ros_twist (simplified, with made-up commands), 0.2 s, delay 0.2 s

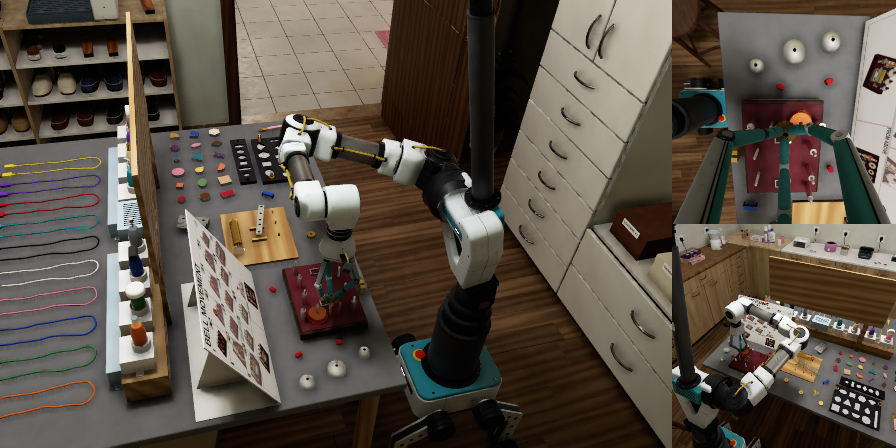R 449 51 107, 3 3 -100, 87 -49 1, 7, tips 0 -8 198, 10 6 199, -8 5 198. Base. Camera 758 982 1228, -23 -71 -67, -96 26 6

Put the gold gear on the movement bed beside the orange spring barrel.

twist: {linear: {x: 0.002, y: -0.001, z: -0.024}, angular: {x: 0.00, y: 0.00, z: 0.00}}
gripper: {position: 0.000}
thumb: {thumb_x: 0.000, thumb_y: 0.000, thumb_z: 0.000}
index: {index_x: -0.006, index_y: 0.004, index_z: -0.002}
middle: {middle_x: 0.000, middle_y: 0.000, middle_z: 0.000}
cmd_vel: {linear: {x: 0.000, y: 0.000}, angular: {z: 0.00}}
